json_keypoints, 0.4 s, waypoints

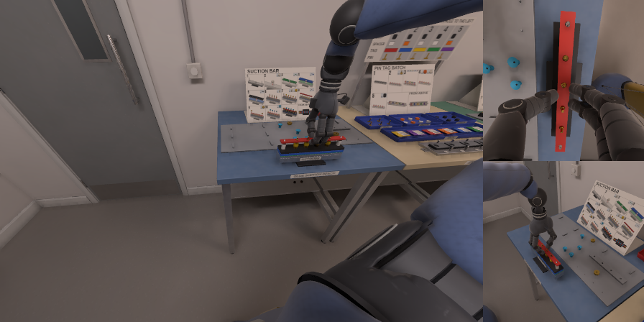R 488 -559 98, 0 -1 -100, -93 38 0, 16, tips 0 -20 176, 15 18 178, -15 19 178. Base. Camera 128 -47 429, 69 -36 -63, -47 -88 0
{"arm": {"points": [488.3, -558.0, 217.6, 504.5, -565.6, 97.6, 471.0, -551.9, 97.6], "thumb": [0.0, -20.2, 176.0], "index": [15.2, 18.2, 178.1], "middle": [-15.2, 18.5, 177.5]}, "base": [0.0, 0.0, 0.000]}

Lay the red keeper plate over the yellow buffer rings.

{"arm": {"points": [487.5, -557.1, 210.2, 497.1, -561.9, 90.2, 477.2, -553.8, 90.3], "thumb": [0.0, -1.8, 168.6], "index": [15.2, 3.0, 172.2], "middle": [-15.2, 5.3, 172.2]}}
